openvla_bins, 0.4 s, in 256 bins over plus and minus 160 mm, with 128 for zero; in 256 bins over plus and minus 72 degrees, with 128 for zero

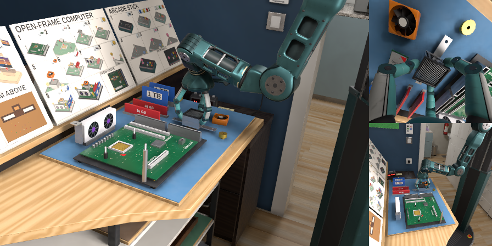R 33 -24 1296, -8 91 41, -45 34 -82, 60, tips 0 -35 151, 34 20 152, -35 20 152. Base. Camera 563, 7 -91 -41

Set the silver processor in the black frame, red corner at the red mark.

128 128 128 128 128 128 114 128 123 128 136 132 129 122 132 129 128 128 128
